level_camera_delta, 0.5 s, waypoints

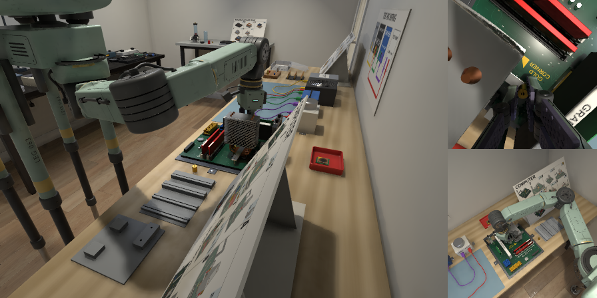R 75 350 687, -2 100 -5, -27 4 96, 11. Base. Camera 410, 0 51 86, 100 -1 0

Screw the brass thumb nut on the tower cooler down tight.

R499500500498624494497 B500500500
